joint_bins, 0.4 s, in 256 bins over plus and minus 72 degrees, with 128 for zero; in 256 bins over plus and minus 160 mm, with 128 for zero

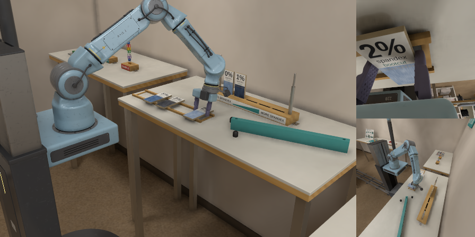R joints 10 51 -22 93 -1 58 124, 529 -234 20, -21 -1 -98, 6 -100 0, 55. Torso joints 574. Base. Camera -458 -1183 616, 60 68 -41, 75 -66 0

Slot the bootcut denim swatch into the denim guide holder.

128 127 128 128 128 129 127 161 128 128 128 128
